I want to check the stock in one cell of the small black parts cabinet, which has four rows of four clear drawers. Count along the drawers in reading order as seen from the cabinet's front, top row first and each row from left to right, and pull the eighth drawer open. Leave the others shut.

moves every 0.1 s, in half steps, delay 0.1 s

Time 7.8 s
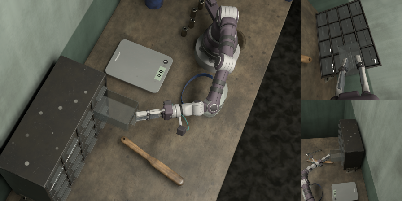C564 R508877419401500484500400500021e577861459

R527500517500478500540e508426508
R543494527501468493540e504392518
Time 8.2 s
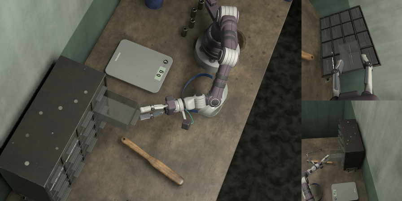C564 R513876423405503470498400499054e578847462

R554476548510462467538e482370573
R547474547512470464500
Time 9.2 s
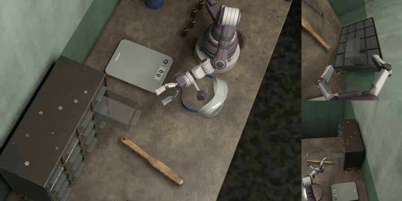C564 R522871432417529452474404487092e576823479

hold
hold
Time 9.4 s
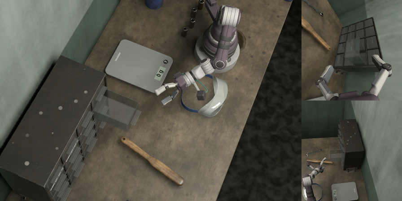C564 R522871432417529452474404487092e576823479

hold
hold
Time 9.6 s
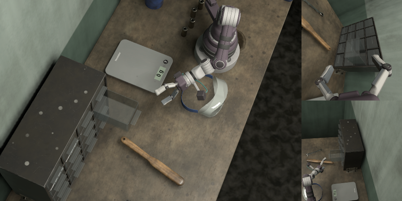C564 R522871432417529452474404487092e576823479

hold
hold
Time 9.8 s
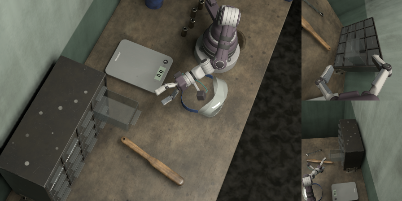C564 R522871432417529452474404487092e576823479

done
